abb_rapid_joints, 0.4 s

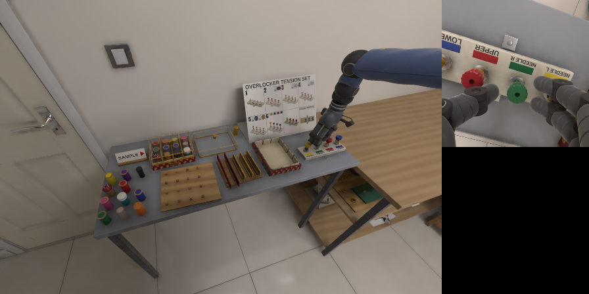R joints 107 48 -119 89 -74 12 5, 829 -427 74, 0 1 -100, -58 82 1, 42, tips 0 -33 176, 15 33 178, -15 31 178. Torso joints 654. Base. Head 4 43. Camera 139 -1 655, 72 6 -69, 7 -100 -1
MoveAbsJ [107.2,47.7,-118.8,88.9,-73.9,11.8,4.7], vmax, fine, tool0;
g_MoveTo 42.5;
Set_thumb [0.0,-32.9,175.8];
Set_index [15.2,32.9,178.4];
Set_middle [-15.2,31.4,177.8];
Set_torso [654.4];
Set_base [0.0,0.0,0.0];
Set_head [4.2,43.3];

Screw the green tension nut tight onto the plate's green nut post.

MoveAbsJ [113.6,47.8,-121.8,90.7,-75.6,15.4,5.2], vmax, fine, tool0;
g_MoveTo 51.0;
Set_thumb [0.0,-37.9,176.7];
Set_index [15.2,32.7,178.5];
Set_middle [-15.2,34.9,178.5];
Set_base [0.0,0.1,0.0];
Set_head [4.1,43.2];
